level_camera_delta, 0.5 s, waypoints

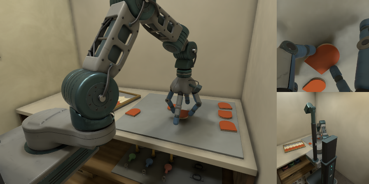R 178 327 656, 0 100 0, -89 0 46, 51, tips 0 -34 157, 106 0 152, 0 36 157, -106 0 152. Base. Camera 379, -2 33 94, 100 5 0

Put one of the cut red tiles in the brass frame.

R411490593501504502485t500507498i494500503m500487496r505500503 B500500500
